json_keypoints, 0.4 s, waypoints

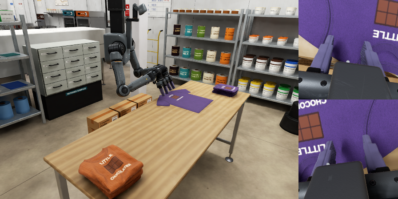R 468 -193 52, 41 -25 -88, -51 -86 0, 50. L 529 -18 44, 50 -29 -82, -51 -86 -1, 50. Base. Camera 488 -1894 730, -9 91 -40, 99 11 2
{"right": {"points": [418.5, -163.1, 157.2, 486.2, -162.5, 52.0, 450.0, -223.0, 51.9]}, "left": {"points": [468.5, 16.1, 141.7, 510.8, -48.8, 43.5, 546.4, 11.9, 44.0]}, "base": [0.0, 0.0, 0.000]}

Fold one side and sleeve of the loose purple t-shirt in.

{"right": {"points": [544.5, -235.6, 160.7, 616.9, -236.1, 58.2, 579.1, -299.2, 58.2]}, "left": {"points": [451.7, -21.2, 155.6, 489.7, -85.5, 54.7, 527.0, -22.3, 55.3]}}
